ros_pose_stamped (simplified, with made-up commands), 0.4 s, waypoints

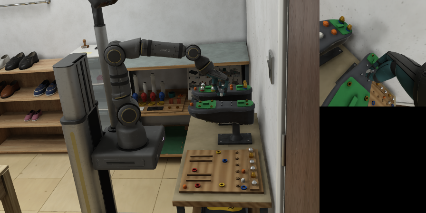R 462 46 216, 0 0 -100, 100 0 0, 1, tips 13 30 104, 13 50 105, 6 37 53. Base. Camera 515 -1448 790, -20 90 -38, 98 17 -11
pose: {position: {x: 0.4620, y: 0.0462, z: 0.2156}, orientation: {x: -0.707, y: -0.707, z: 0.002, w: 0.000}}
gripper: {position: 0.0012}
thumb: {thumb_x: 0.0129, thumb_y: 0.0299, thumb_z: 0.1041}
index: {index_x: 0.0130, index_y: 0.0504, index_z: 0.1054}
middle: {middle_x: 0.0057, middle_y: 0.0369, middle_z: 0.0533}
base: {forward: 0.0000, left: 0.0000, turn_left: 0.000}

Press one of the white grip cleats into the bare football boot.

pose: {position: {x: 0.4626, y: 0.0493, z: 0.2055}, orientation: {x: -0.707, y: -0.707, z: 0.000, w: 0.000}}
gripper: {position: 0.0005}
thumb: {thumb_x: 0.0137, thumb_y: 0.0421, thumb_z: 0.1000}
index: {index_x: 0.0148, index_y: 0.0376, index_z: 0.1006}
middle: {middle_x: 0.0056, middle_y: 0.0369, middle_z: 0.0538}
base: {forward: 0.0000, left: 0.0001, turn_left: 0.000}
